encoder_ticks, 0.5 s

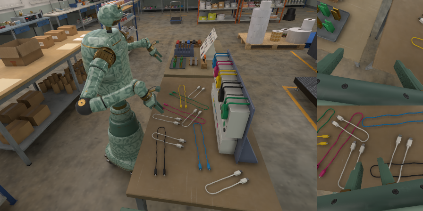R joints -26 59 24 134 74 -79 43, 381 -393 1026, 59 7 -80, 14 -99 1, 32. L joints -31 52 30 140 68 -82 49, 363 404 1038, 66 1 -75, 1 -100 0, 110. Torso joints 410. Base. Camera 425 -1254 1674, -6 81 -58, 100 3 -5
1752,2724,2321,3575,2891,1144,2542,32,1698,2635,2393,3641,2818,1116,2605,110,410,0,0,2048

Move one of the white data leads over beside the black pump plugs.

2059,2905,1954,3363,3174,1098,2187,32,1697,2636,2395,3642,2820,1115,2606,110,409,0,0,2048
